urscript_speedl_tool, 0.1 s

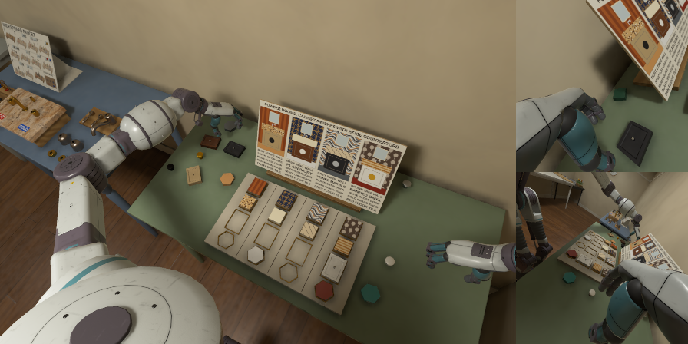R 412 941 235, 1 100 -1, -83 1 55, 70, tips 22 12 153, 34 103 155, 9 103 154. L -263 1048 886, 0 100 -2, -87 0 -49, 70, tips 21 -12 153, 34 -103 155, 9 -103 155. Base. Camera 1143, -11 84 53, 99 13 0

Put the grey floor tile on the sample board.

speedl(in_tool([0.000, 0.000, 0.000, 0.00, 0.00, 0.00]), a=5) # right
rq_move(103) # right
set_thumb([0.000, 0.000, 0.000]) # right
set_index([0.000, 0.000, 0.000]) # right
set_middle([0.000, 0.000, 0.000]) # right
speedl(in_tool([-0.093, -0.041, 0.000, 0.01, 0.00, -0.71]), a=5) # left
rq_move(104) # left
set_thumb([0.000, 0.000, 0.000]) # left
set_index([0.000, 0.000, 0.000]) # left
set_middle([0.000, 0.000, 0.000]) # left
set_base([0.000, 0.000, 0.00])
